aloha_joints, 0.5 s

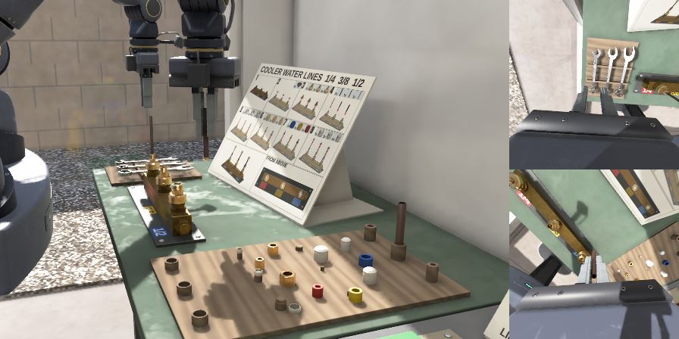R joints -21 48 22 90 -36 63 2, 436 45 961, 0 0 -100, 85 -53 1, 8. L joints 27 24 -10 89 -14 56 -29, 409 492 950, 0 0 -100, 0 -100 0, 24. Torso joints 530. Base. Camera 195 -843 1131, 34 91 -26, 94 -35 1
[0.471, 0.416, -0.182, 1.561, -0.252, 0.978, -0.509, 0.22, -0.368, 0.830, 0.378, 1.575, -0.632, 1.102, 0.030, 0.07, 0.530, 0.000, 0.000, 0.000]

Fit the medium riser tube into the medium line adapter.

[0.470, 0.416, -0.182, 1.562, -0.252, 0.978, -0.508, 0.22, -0.604, 0.968, 0.374, 1.460, -0.594, 1.120, 0.265, 0.00, 0.530, 0.000, 0.000, 0.000]
